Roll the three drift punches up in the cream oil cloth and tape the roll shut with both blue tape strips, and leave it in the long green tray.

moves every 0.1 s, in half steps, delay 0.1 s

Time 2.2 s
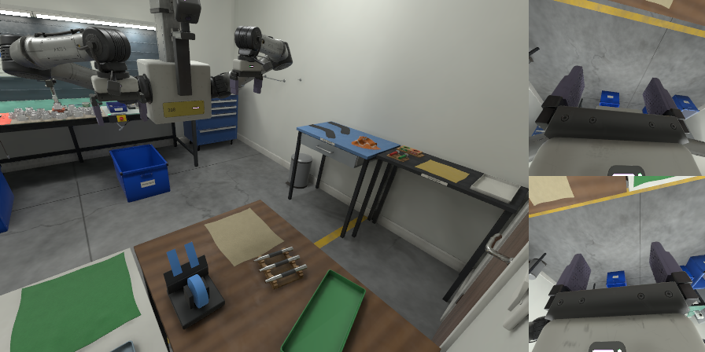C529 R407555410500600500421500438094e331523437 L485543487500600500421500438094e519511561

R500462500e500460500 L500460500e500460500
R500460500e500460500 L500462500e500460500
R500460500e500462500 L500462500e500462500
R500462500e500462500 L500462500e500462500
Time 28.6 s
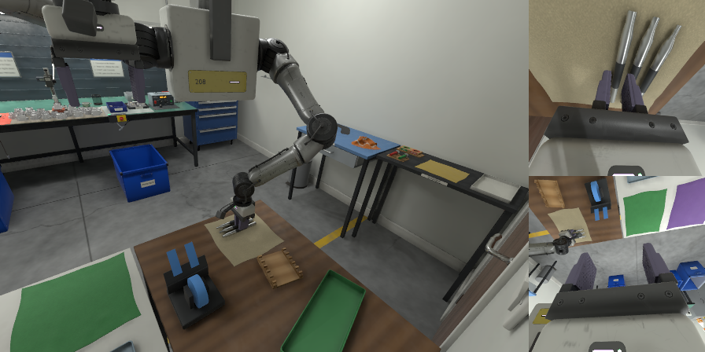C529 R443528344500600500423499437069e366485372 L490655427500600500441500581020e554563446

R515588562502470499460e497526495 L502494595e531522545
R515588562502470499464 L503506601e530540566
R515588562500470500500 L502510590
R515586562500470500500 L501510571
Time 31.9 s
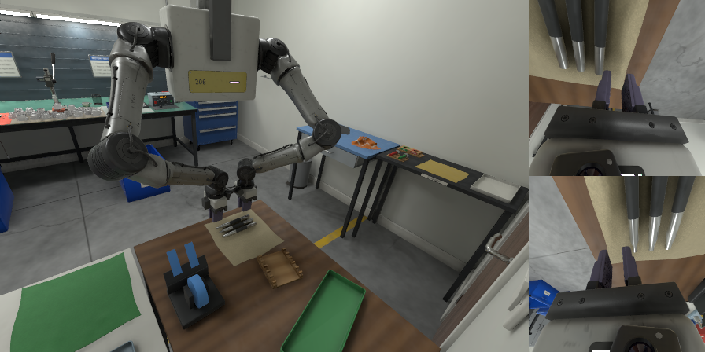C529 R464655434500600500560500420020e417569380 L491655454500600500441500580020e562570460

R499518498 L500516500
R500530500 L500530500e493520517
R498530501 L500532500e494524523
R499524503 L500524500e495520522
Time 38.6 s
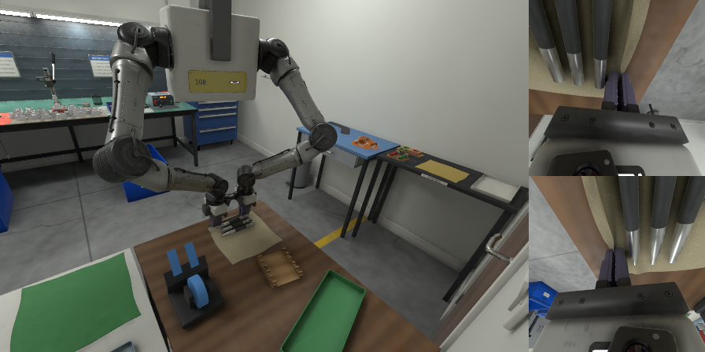C529 R464662433499600501560501420002e417572383 L491662453499600501441498581004e561575464

R506474490512500510500 L506474490511500508495
R512474488514500511500 L509474487514500511500
R514480482514500511500 L514480482514500511500
R518486478513500509500 L518486478513500509500
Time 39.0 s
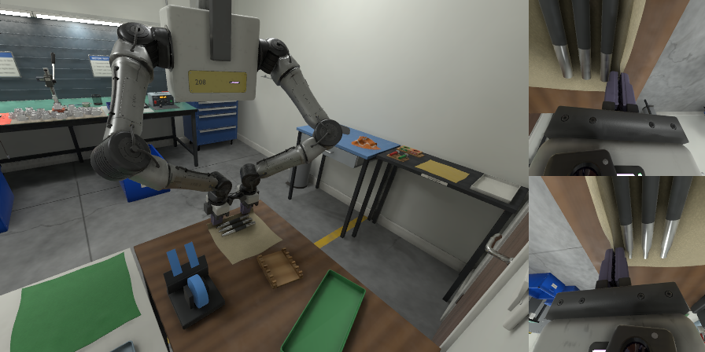C529 R466657431492599511559513420002e420567379 L493657451492599510441487580002e565570462

R519492475512500507500 L519492475512500507500
R518498473510500506500 L518496473511500508500
R518502473507500505500 L520500472507500505500
R521502474504500505500 L521502474506500504500
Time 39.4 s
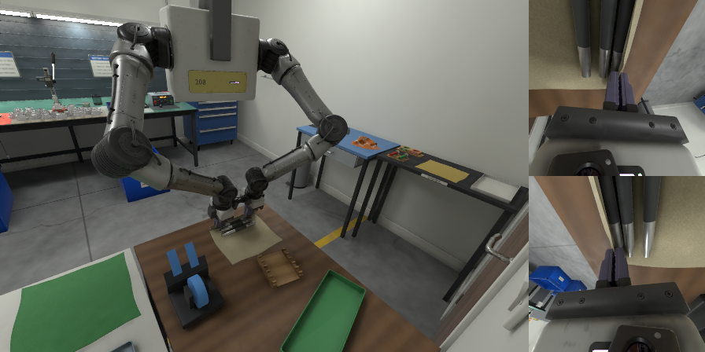C529 R470656425487598518558522422002e422564378 L497656445487598518442478579002e567566460

R519502475504500505500e517490498 L519504475506500504500
R515504477504500503500e515492499 L517504476504500505500
R511504486503500501500 L510502484
hold
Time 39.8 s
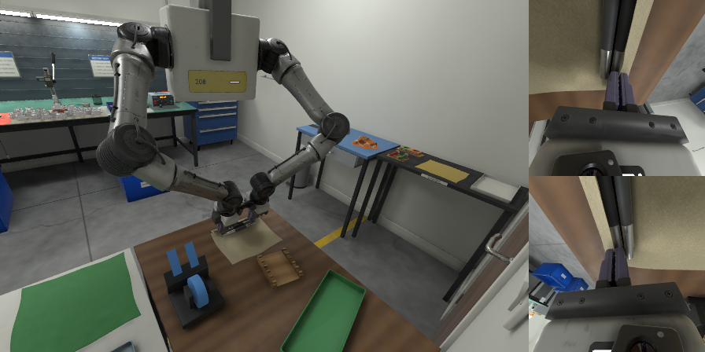C529 R473657421485597520558525422002e425563378 L500657441484597521443474578002e567564459

hold
hold
R499500498
hold
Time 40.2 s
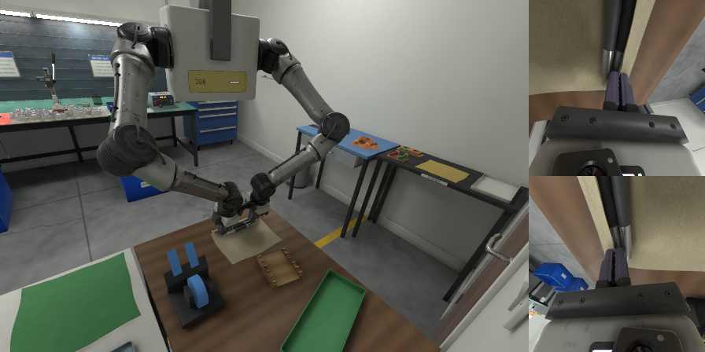C529 R473657421485597521558526422002e425563378 L500657440484597521443474578002e567564459

hold
L499502503
R499500498
hold
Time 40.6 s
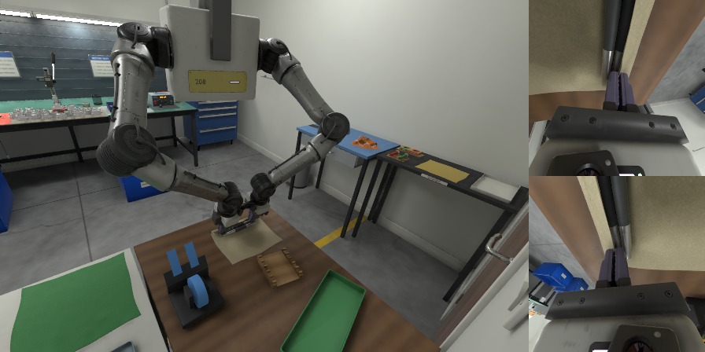C529 R473657420485597521558526422002e425563378 L500657441485597521443474578002e567564459

hold
hold
R500500500500500500518 L502500499500500500518
hold
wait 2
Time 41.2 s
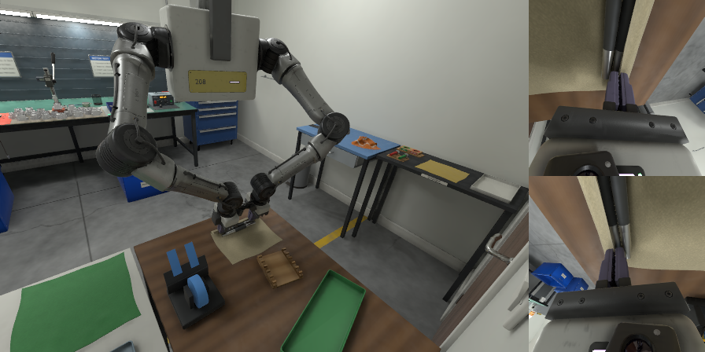C529 R473657420485597521558526422009e425563377 L500657441484597521443474578003e567564459

hold
hold
hold
hold
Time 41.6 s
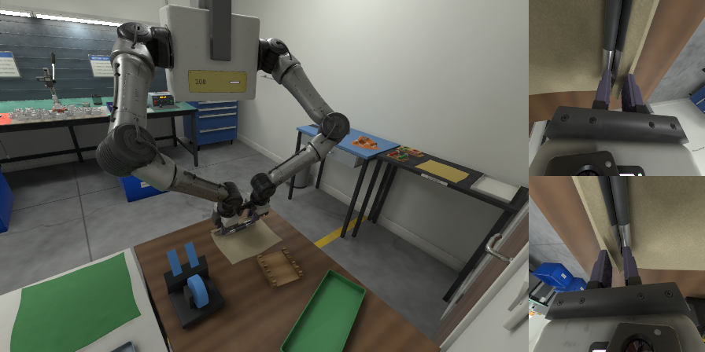C529 R473657420485597521557526422020e425563377 L500657441484597521443474578020e567564459

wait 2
R500490500496500497500 L500490500496500497500
R502472499489500492500 L501470497489500492500
R509464487486500489500 L509464487486500489500e513476491
R523472469486500489500 L521472470485500487500e512474488
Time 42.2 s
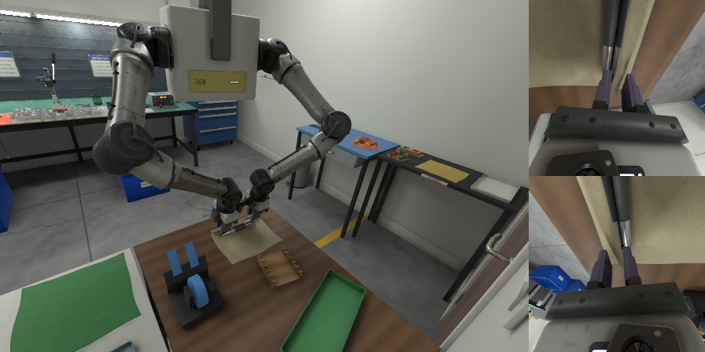C529 R474653420489598516558520421020e424561376 L500653440488598516442480579020e568563459

R536488451486500489500 L536488451486500489500e508478489
R547504437487500491500 L547504437489500492500e505482488
R554516429490500494500 L554516429490500494500e500486487
R557518425490500494500 L556518423490500494500
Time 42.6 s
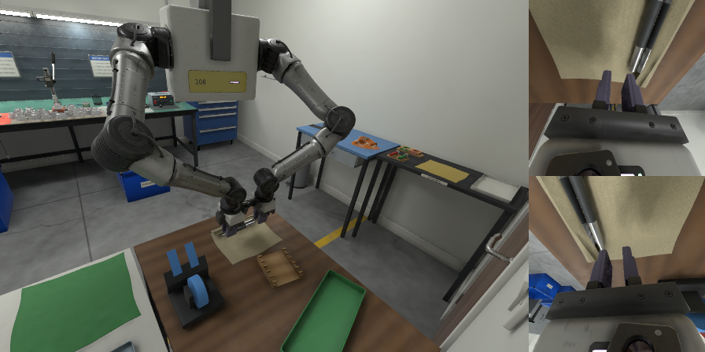C529 R482652409495600506559508420020e425557374 L509652429495600507441492580020e570558457

R551516432492500493500 L551516431490500494500
R542514444493500495500 L542514444493500495500
R526508463494500496500 L527510464496500495500
R512504483 L512504483
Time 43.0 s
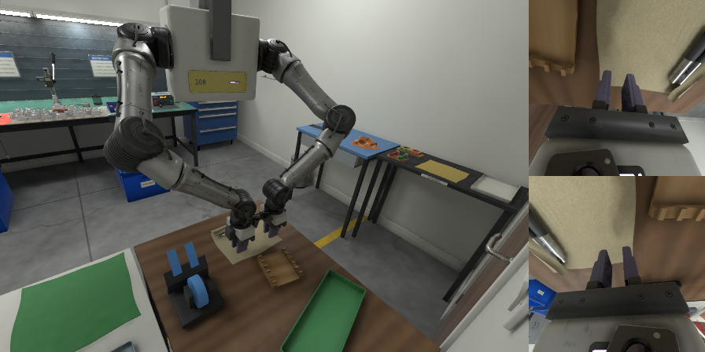C529 R492655396499600501559501420020e430558376 L519655416499600501441499581020e569557454

hold
hold
L501500502
hold
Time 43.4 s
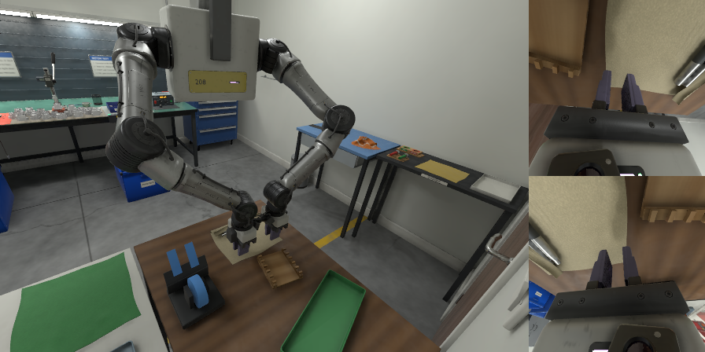C529 R492655394500600500560500420020e431558377 L519655415500600500441500581020e569557454

hold
R500500500 L500500500
hold
R503500501
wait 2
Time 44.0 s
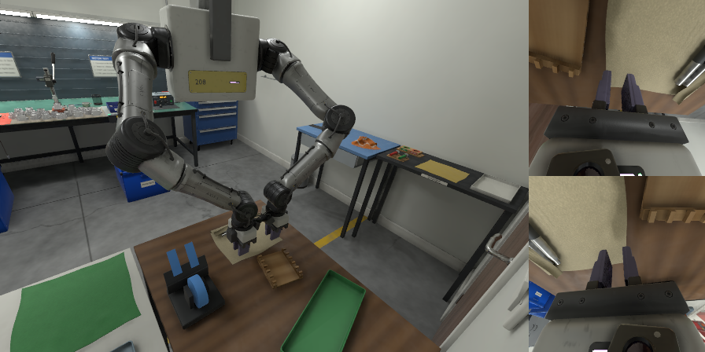C529 R493655395500600500560500420020e431558377 L520655415500600500441500581020e569557454

hold
R500516500500500500503 L502516499500500500503
R502532499e512514514 L504532498
R503532501 L503534501
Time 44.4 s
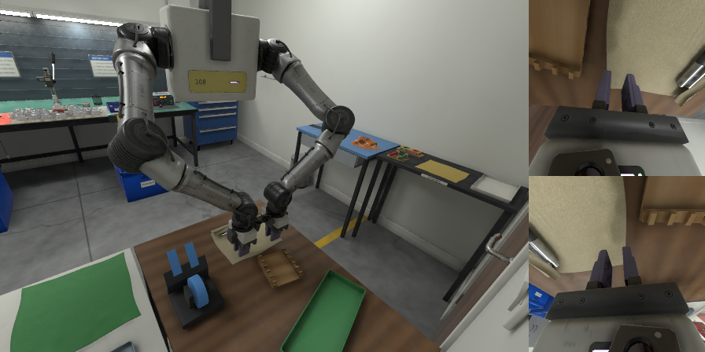C529 R493659394500600500560500420020e433560378 L520659415500600501441500581023e567559454

R504524498 L500524500
R501518497 L501518497
R500514500 L500514500
L500508500
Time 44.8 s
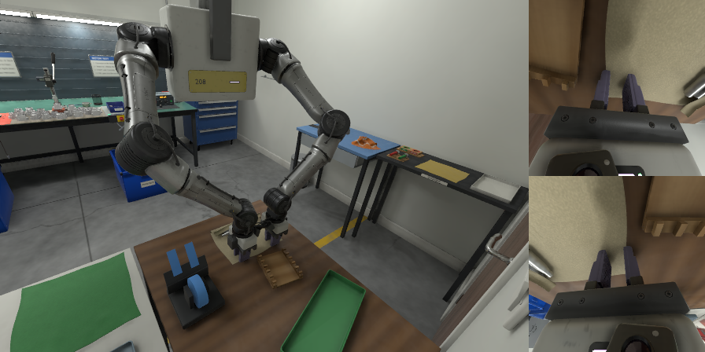C529 R493663394500600500560500420023e434562380 L520663414500600501441500581023e565561454

hold
R498504501
hold
R498504501500500500490 L501506502500500500490
R498504501500500500490 L501506502500500500490
R498504501500500500490 L501506502500500500490
hold
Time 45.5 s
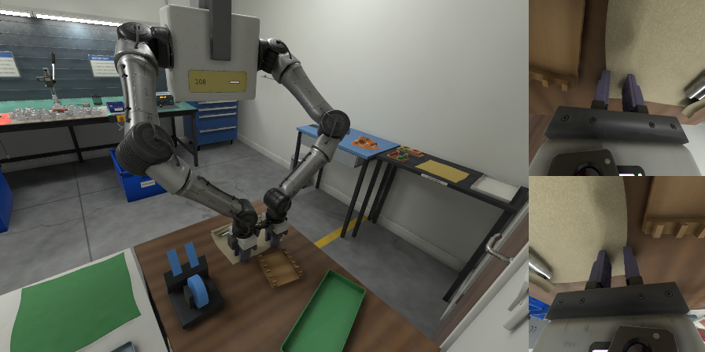C529 R493663394500600500560500420018e434562380 L520663414500600500441500581018e565561454

R498504501500500500493 L499506503500500500493
R498504501500500500493 L499506503500498500493
R498504501500500500493 L499506503501498502493
hold
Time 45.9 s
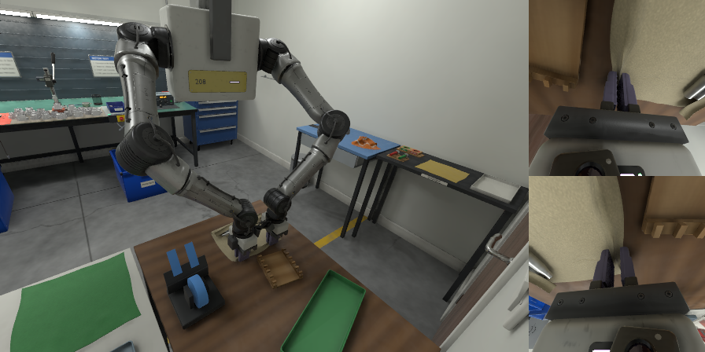C529 R493663394500600500560500420011e434562380 L520663414500600500441500580004e565561454

R498504501500500500495 L500506504502500499500
hold
L500506504500500500500
hold
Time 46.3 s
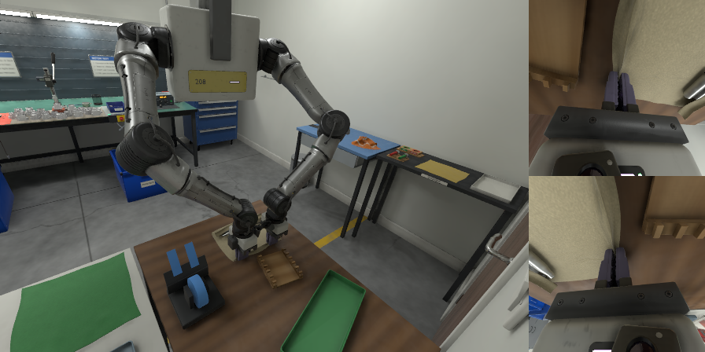C529 R493663394500600500560500420004e434562380 L520663414500600500441500580004e565561454

hold
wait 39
R494492505497502499500 L497492508499500498500
R490478512496502495500 L493478512496500495500
R487466515496500495495 L488466517494500496495e518480500
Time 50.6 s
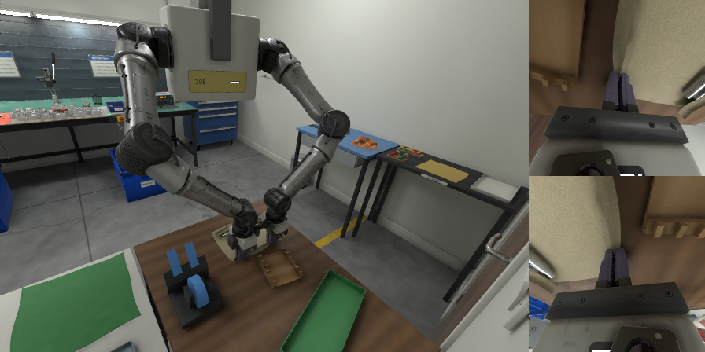C529 R493662395500600499559499420002e433562380 L520662415500600500441501580003e566561454

R485462519494500496500 L485462519494500496500
R481458525494500496500 L482458527494500496500
R476458534494500496500 L477458531496500495500
R472462538494500496500 L472462538496500495500
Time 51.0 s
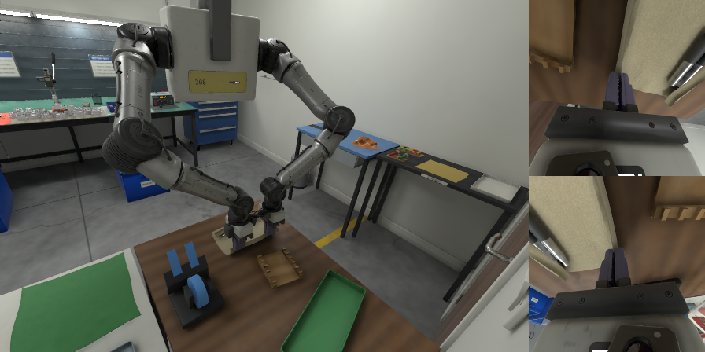C529 R490654399504600495559494420002e429558376 L517654419503600495441506580002e570557455

R467464541496500495500e480488487 L467464543496500495500
R465470546496500495500 L466470548494500496500
R462476550495500498500 L462476550496500495500
R461488552495500498500 L461488552496500495500
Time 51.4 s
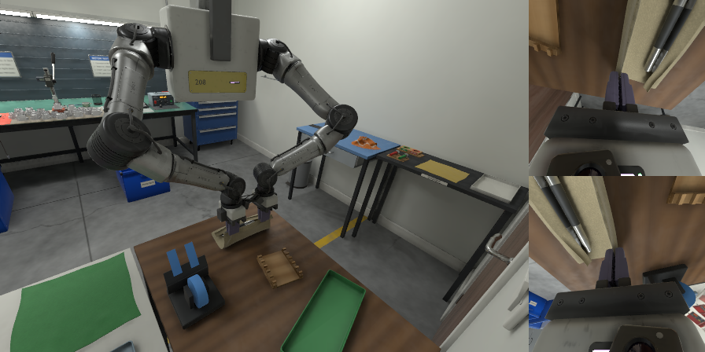C529 R483646408507599491559488420002e424555373 L510646428506599491441511580002e572557457

R460498555496500497500 L459498553496500495500e485524505
R460510555496500497500 L460510555496500497500e480530505
R461518552496500497500 L461518552496500497500
R467524545 L467522547
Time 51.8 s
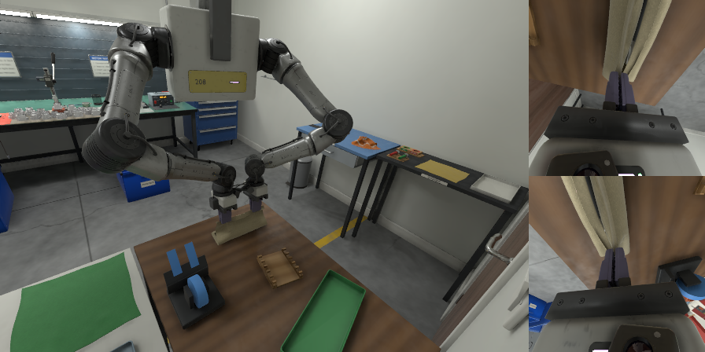C529 R475645419509599487559484420002e420560375 L502645439509599487441516580002e569562459

R470524539499500498500 L470524539
R477526531 L476526532
R480528528 L480528528
R481526525e488528521 L484526526
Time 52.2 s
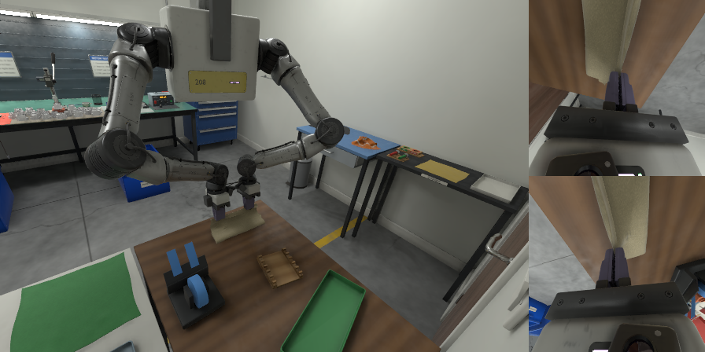C529 R468650428511598486558483421002e417567379 L495650448510599487441517579002e564570462

R483524524e477532525 L485524523
R485520519e477528522 L484520521
R485518519 L485518519
R488514517 L488516517
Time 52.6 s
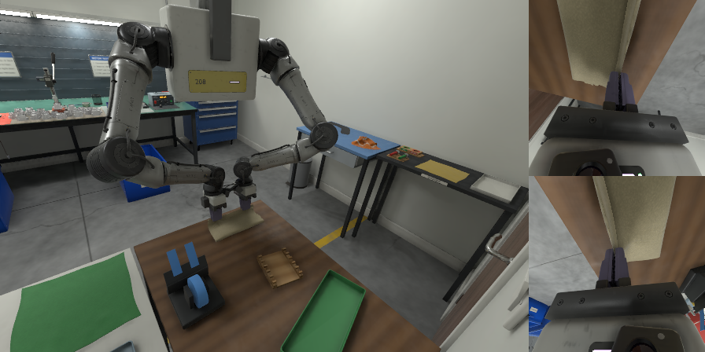C529 R464656433510599486558483421002e413574384 L491656454510599487441517579002e560575464

R488512517 L490512516
R494508510 L492508511
hold
hold
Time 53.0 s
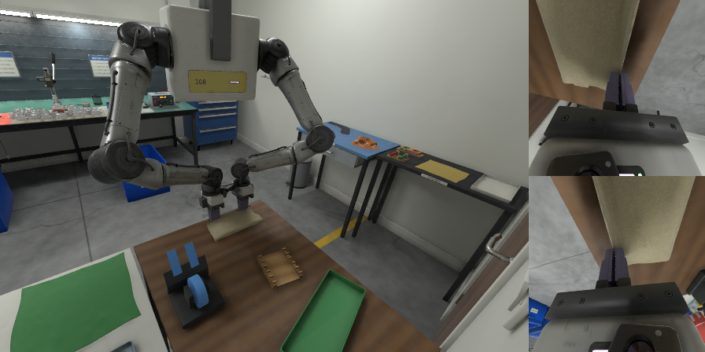C529 R462658436511598486558483421002e412575385 L489658456510599487441517579002e558577466

R500500500
R498500501500500500540 L500500500500500500523
R498500501500500500540
R500500500498500501540
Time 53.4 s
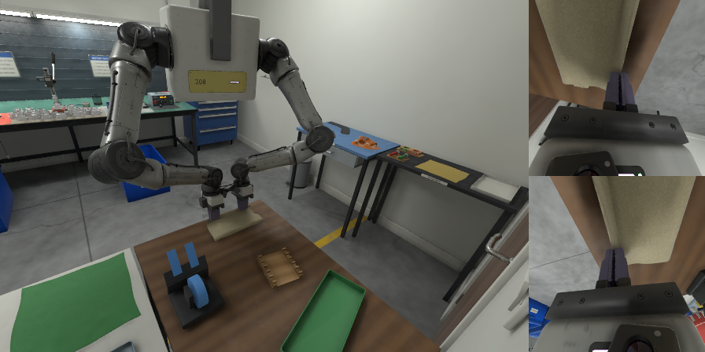C529 R462658436511598486558483421002e412575385 L489658456510599487441517579002e558577465

R500500500498500501540
R500500500500500500540
R500500500500500500540
R500500500500500500540
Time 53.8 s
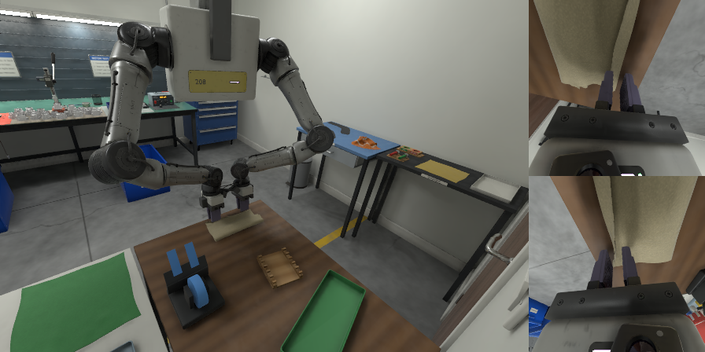C529 R462658436510598486558482421023e412575386 L489658456510599487441517579020e558577465

R500500500500500500538
R500500500
hold
hold
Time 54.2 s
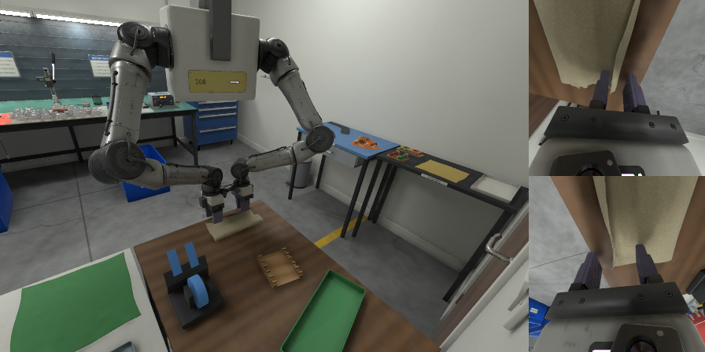C529 R462658436510598486558482421063e412575386 L489658456510599487441517579025e558577465

hold
hold
hold
R500498500 L501496502
R500480500 L508478507e517498516
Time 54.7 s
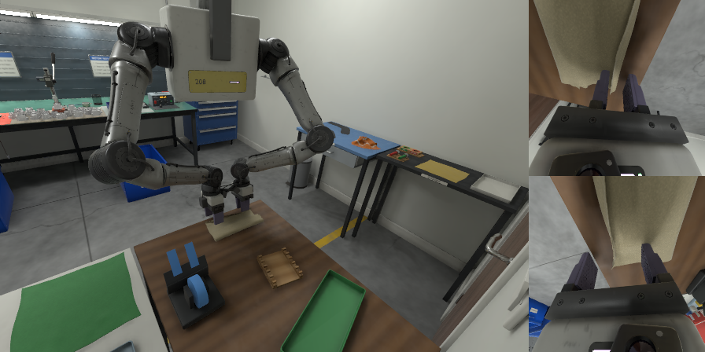C529 R462658436510598486558482421070e412575386 L489658456510599487441517579025e558577466

R502460499500502500500 L517454512e533492526
R511460499502516499500 L527438514
R520474499504532500500 L532434511
R522490500506548499500 L546436504
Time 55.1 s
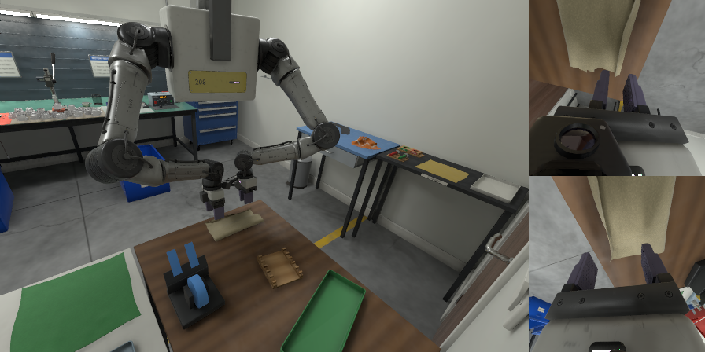C529 R464651436510599486552483416070e412574384 L493648458510599486441517579025e564575469

R525498501508558498500e493522521 L561440497503500501500
R525504501508564498500e494524523 L577448484504500503500
R530506498508564498500 L588454475506500504500
R529506499506562499500 L595458471507500505500
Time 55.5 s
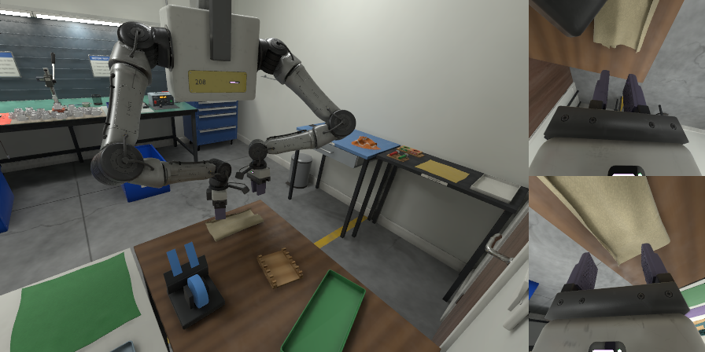C529 R470651436504599489506489401070e410580389 L510635456508599489441514580025e581559474

R530506501506562499500 L594460469507500505500e562410532
R528506502508562498500 L594462469506500504500e554412533
R529506499508562498500 L593462468506500504500e547418537
R529506499508562498500 L592460470506500504500e540424541
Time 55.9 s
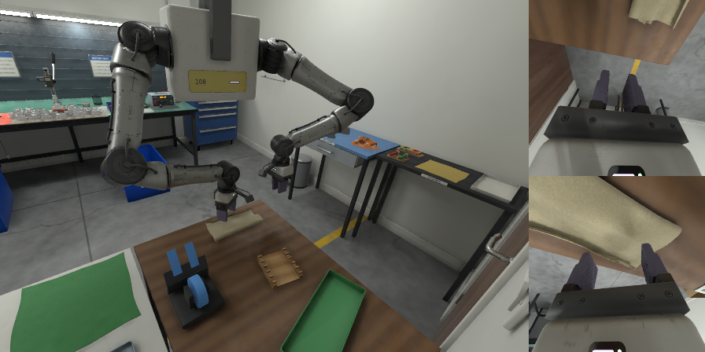C529 R475652436501600493466494406070e409584395 L527627450505600493441509580025e591545480

R530506501508564498500 L594460469506500504500
R530506501506564499500 L594462469506500504500
R528506502506560499500e506520530 L590462469504500505500
R519504502504538498500 L579466475504500505500
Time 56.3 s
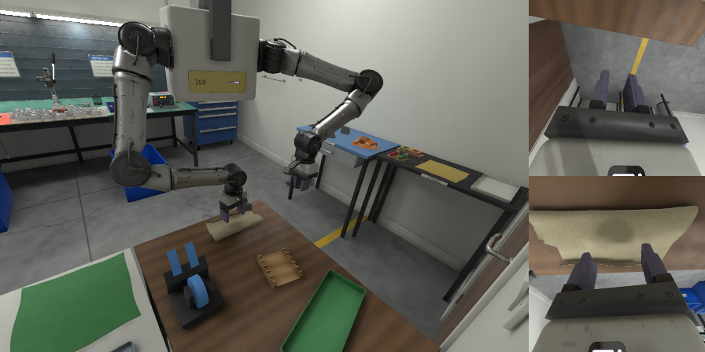C529 R481653436499600498427499432070e409589402 L547619444502600498441503581025e598530488

R508502498502514499500 L565472477504500503500
L536484487503500501500
L513496496
hold
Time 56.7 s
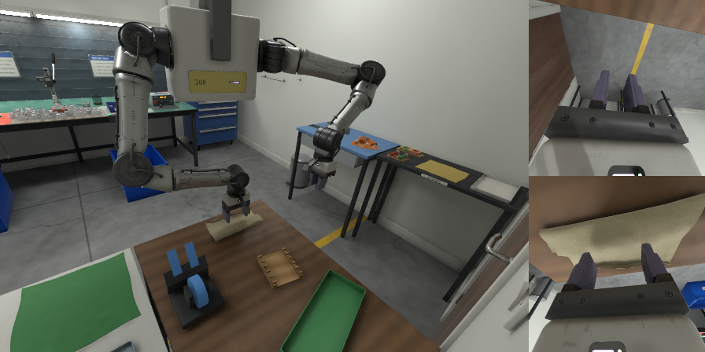C529 R483654436500600500419500441070e410591404 L559614440500600500441500580025e600522494

hold
R497514499500502500500
R496528497
R497528499500502500500
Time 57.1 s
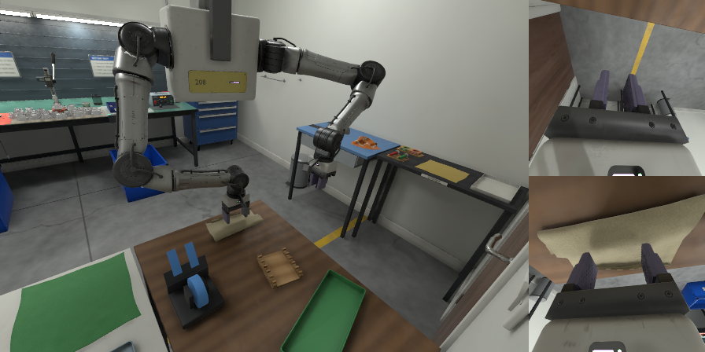C529 R483656436500600500419500441070e410591404 L559614440500600500441500581025e600522494

R500520500
R500510500
hold
R498504501
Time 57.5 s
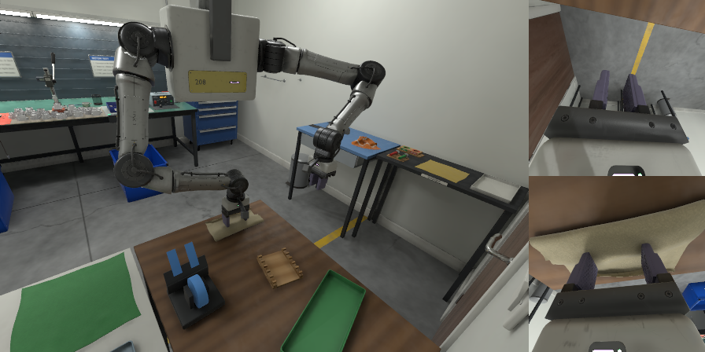C529 R483659436500600500419500442070e410592406 L558614440500600500441500581025e600522494

hold
R501504497
R509504487
R520504472
